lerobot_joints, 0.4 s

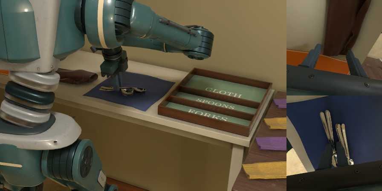R joints 53 45 -84 126 45 -90 5, 352 -157 32, 21 -6 -97, 94 -25 22, 12. L joints 59 34 -69 94 66 -95 -48, 473 153 67, -1 0 -100, -98 21 1, 60. Torso joints 377. Base. Camera -992 -493 719, 87 16 -46, 18 -98 1
{"right_j1.pos": 53.5, "right_j2.pos": 45.4, "right_j3.pos": -84.3, "right_j4.pos": 125.9, "right_j5.pos": 44.6, "right_j6.pos": -89.6, "right_j7.pos": 4.9, "right_grip.pos": 11, "left_j1.pos": 59.4, "left_j2.pos": 33.7, "left_j3.pos": -68.9, "left_j4.pos": 93.7, "left_j5.pos": 65.6, "left_j6.pos": -94.5, "left_j7.pos": -47.8, "left_grip.pos": 54, "t1.pos": 376.5, "forward.pos": 0.0, "left.pos": 0.0, "turn_left.pos": 0.0}

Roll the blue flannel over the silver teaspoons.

{"right_j1.pos": 55.1, "right_j2.pos": 45.6, "right_j3.pos": -85.1, "right_j4.pos": 126.5, "right_j5.pos": 45.8, "right_j6.pos": -89.8, "right_j7.pos": 5.5, "right_grip.pos": 14, "left_j1.pos": 59.4, "left_j2.pos": 33.7, "left_j3.pos": -68.9, "left_j4.pos": 93.6, "left_j5.pos": 65.5, "left_j6.pos": -94.5, "left_j7.pos": -47.8, "left_grip.pos": 54, "t1.pos": 376.7, "forward.pos": 0.0, "left.pos": 0.0, "turn_left.pos": 0.0}
